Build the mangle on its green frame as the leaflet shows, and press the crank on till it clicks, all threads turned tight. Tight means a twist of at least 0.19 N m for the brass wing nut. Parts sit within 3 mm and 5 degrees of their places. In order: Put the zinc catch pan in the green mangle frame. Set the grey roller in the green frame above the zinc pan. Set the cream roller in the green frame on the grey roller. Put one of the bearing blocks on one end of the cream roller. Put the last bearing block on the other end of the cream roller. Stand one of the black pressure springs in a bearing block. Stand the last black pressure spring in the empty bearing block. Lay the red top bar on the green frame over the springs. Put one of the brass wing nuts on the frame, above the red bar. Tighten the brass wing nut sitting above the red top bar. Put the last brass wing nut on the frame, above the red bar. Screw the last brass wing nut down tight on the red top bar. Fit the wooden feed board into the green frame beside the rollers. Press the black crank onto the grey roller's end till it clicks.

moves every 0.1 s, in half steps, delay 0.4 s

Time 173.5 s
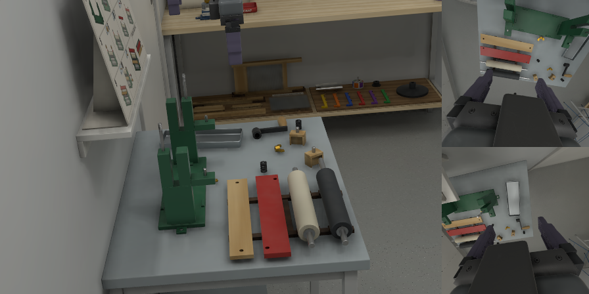C527 R458626707500600500499500600094e535581753 L497629607500600500499500600094e578594639

hold
R514508509504498505500 L504506502490506507500
R541520525510494513500 L514516505473514517500
R560530538513492518500 L523524511461520524500
R566532538513492520500 L523522511456522528500
R565530541513490520500 L518518511455524530500
R573532548513486520500 L525524521455532533500e576426367
R577532557511482522500 L533528528452542533500e542432392
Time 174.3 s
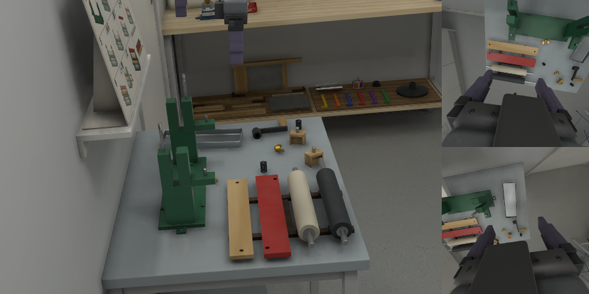C527 R464629711493600505496495600094e539585758 L499631608491599487506514599094e585593639

R578532569510478520500 L547530533456550528500e540440430
R578532572509476518500 L554532540463558520500e546442448
R576530573507472517500 L560536548478566507500e536428434
R573526578505470514500 L563540555496568491500
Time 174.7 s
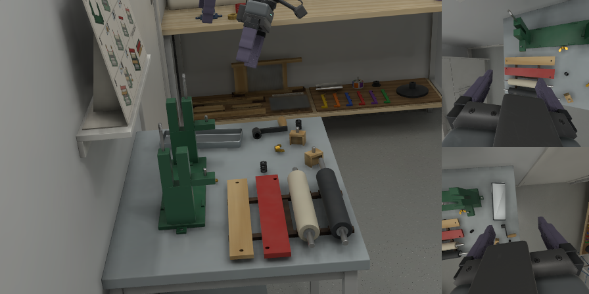C527 R477635719478597512490486598094e548590780 L503635611467586462517545588094e606581618

R570524575503470508500 L566540553514558472500
R566524573501468502500 L567538550528542457500
R561522569500470497500 L561532542532524452500
R560520565501472494500 L557526537530508450500e419444431
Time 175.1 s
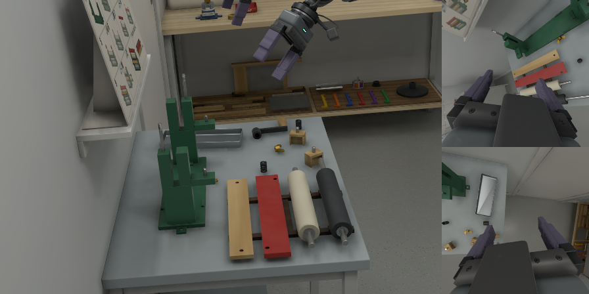C527 R495642735461591513475476594094e552584810 L515643620438569463541569559094e615567604

R559518563500472493500 L554522530529500449500e405462446
R561518569497470490500 L544516520523494451500e424488471
R571522582497466482500 L539514516520490456500e454512494
R575524589497466475500 L523508511513492470500
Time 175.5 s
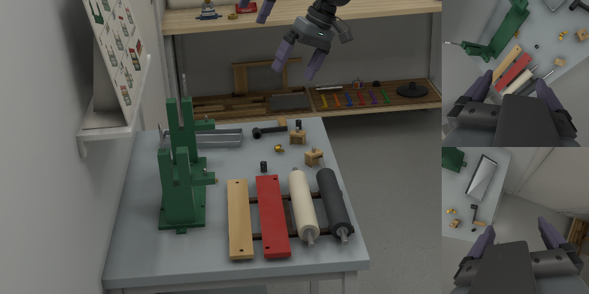C527 R512648753457590503452474584094e553569832 L531652632456590498577539551094e608549584

R577522587495470469500 L506500501
R569518576496476468500
R554514562498482474500
R529508536498490484500
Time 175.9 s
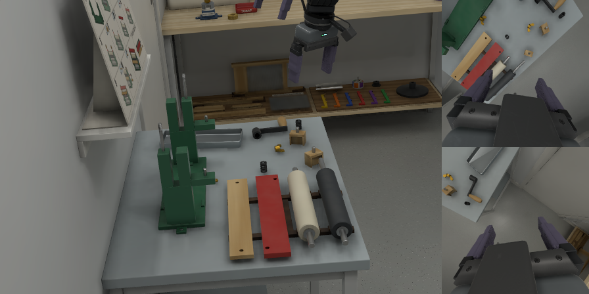C527 R526652769467594492431481570094e563555846 L542656637488598513582502558094e593546577

hold
hold
hold
hold
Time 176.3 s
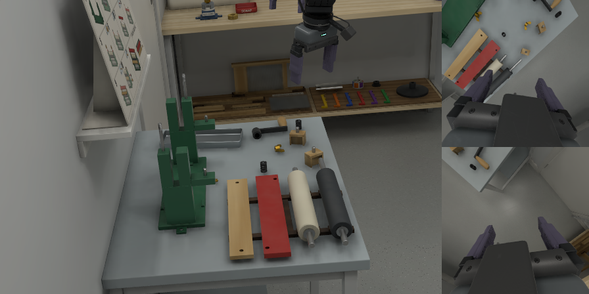C527 R540656785489598486418499557094e566540854 L542656637490598514581500558094e592546577

hold
hold
R497502500
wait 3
B501501500
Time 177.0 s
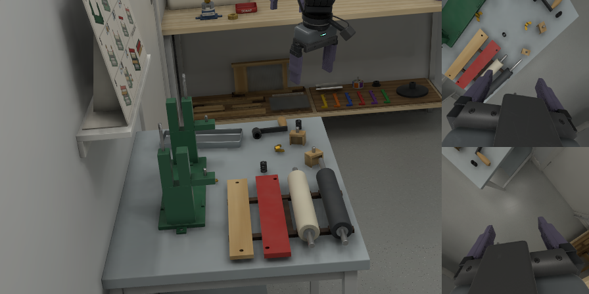C527 R540656785490598486418500557094e566539854 L542656637490598514581500558094e592547577

B504507500
B509516500
B514526500
L498500497 B518535500
B522543500
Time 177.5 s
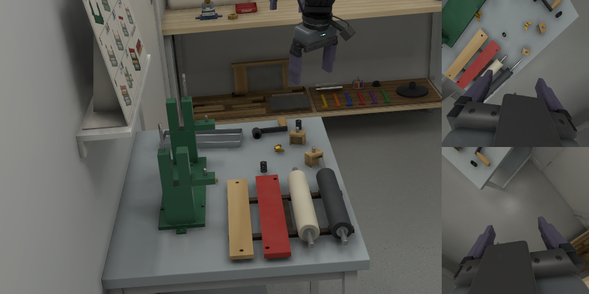C527 R540656785490598486418500557094e565540854 L542656637490598514581500558094e592547577

B526549500
B528552499
B530555499
B531557500
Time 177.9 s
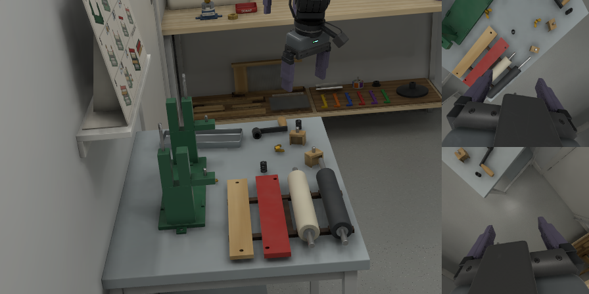C527 R533656772490598486418500557094e560540844 L535656624490598514581500558094e587547567

B530557500
B529555500
B528552500
B525547500
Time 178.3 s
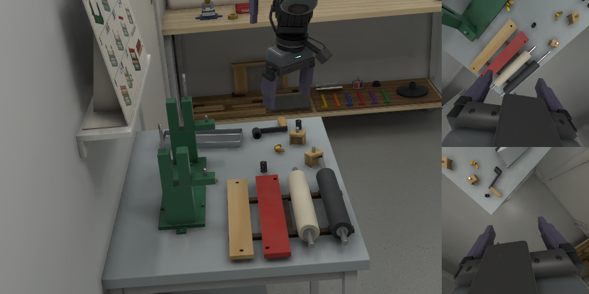C527 R521656748490598486418500557094e548540820 L522656600490598514581500558094e574547544

B521540500
B517532500
B513524499
B508515499
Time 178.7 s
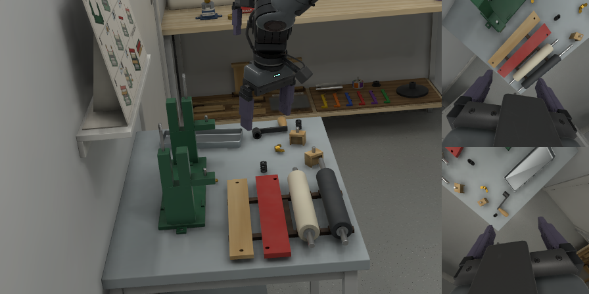C527 R508656724490598486418500557094e535540796 L509656576490598514581500558094e561547519

hold
hold
hold
hold
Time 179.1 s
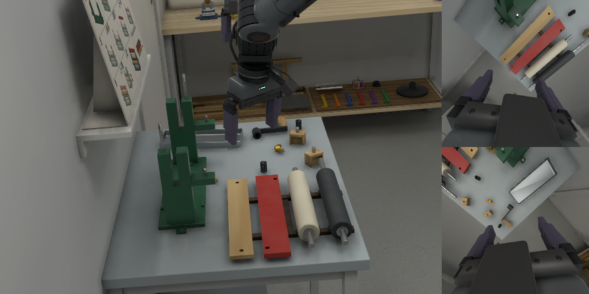C527 R501656710490598486418500557094e527540780 L502656562490598514581500558094e553547504

hold
hold
hold
R500508500e500508500 L500508500e500508500
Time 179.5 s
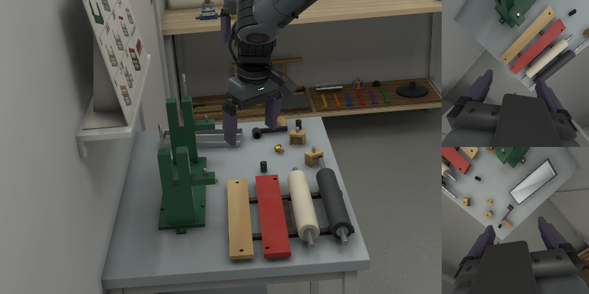C527 R501656710490599486418500557094e527540779 L502656562490598514581500558094e552547502

R500522500e500522500 L500522500e500522500
R500536500e500536500 L500536500e500536500
R500546500e499544498 L500546500e501544502
R500552500e500548497 L500552500e504548505
R500546500e500544497 L500546500e502544503
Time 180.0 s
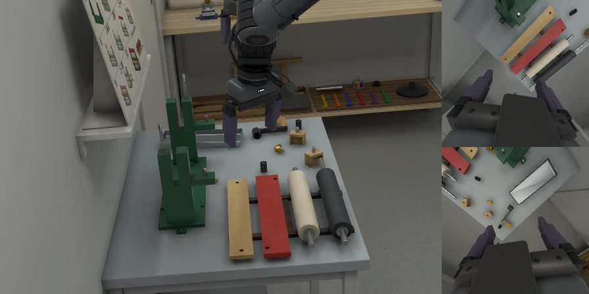C527 R501657710490598486418500557094e527540779 L502657562490598514581500558094e552547502

R500538500e500538500 L501538502e500540500
R500536500e498538501 L501536502e499538498
R500538500e500540500 L500538500e499538498
R500538500e500538500 L502538499e500538500
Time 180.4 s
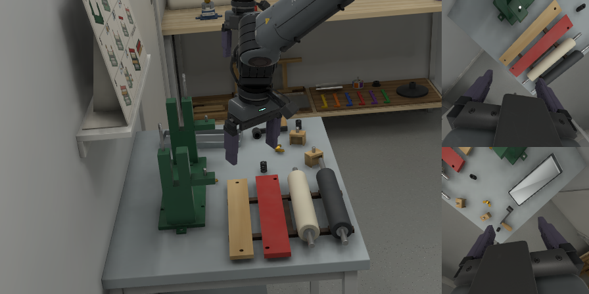C527 R501668710490598486418500557094e527550779 L502668562490598514581500558094e553557503

R500538500e500538500 L500538500e500538500
R500536500e501538502 L500538500e500538500
R500530500e502534503 L500530500e498534497
R500516500e501520504 L500516500e496520495
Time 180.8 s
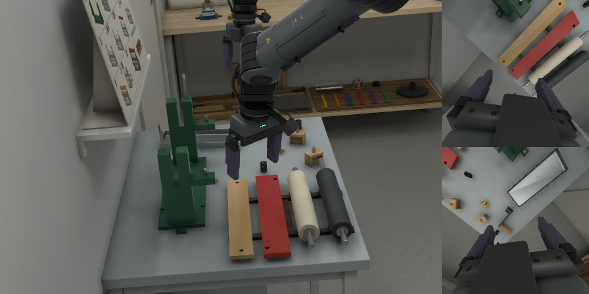C527 R501677710490598486418500557094e526559779 L502676562490598514582500558094e553566503

hold
hold
hold
hold
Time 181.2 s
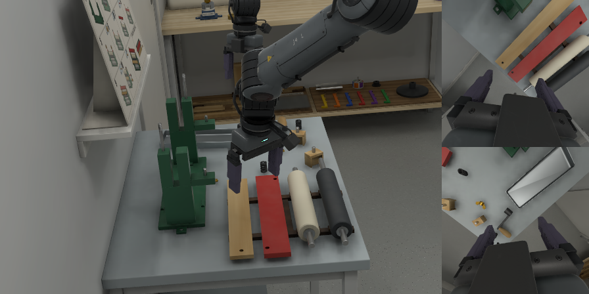C527 R501683710490598486418500557094e527567779 L502683562490598514582500558094e553574503

hold
E491500
E467501
E435501
E403502
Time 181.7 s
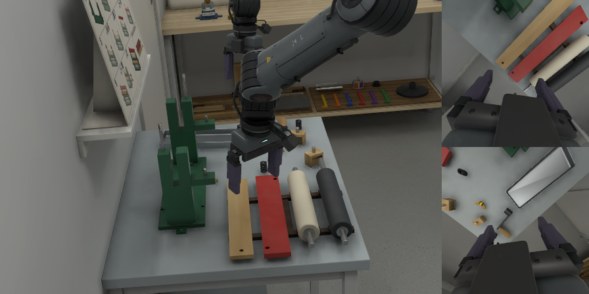C527 R501684710490598486418500557094e527568779 L502684562490598514581500558094e552575502

E379502
E369502
E373502
E393502
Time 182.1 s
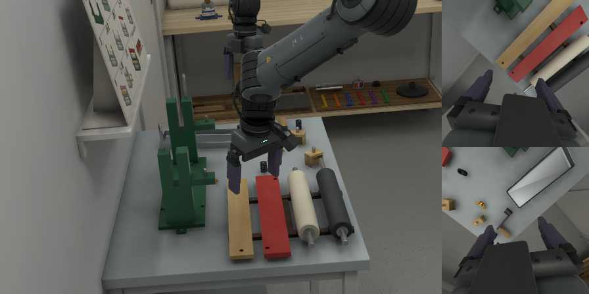C527 R501684710490598486418500557094e527568779 L502684562490598514581500558094e552575502

E424502
hold
hold
hold
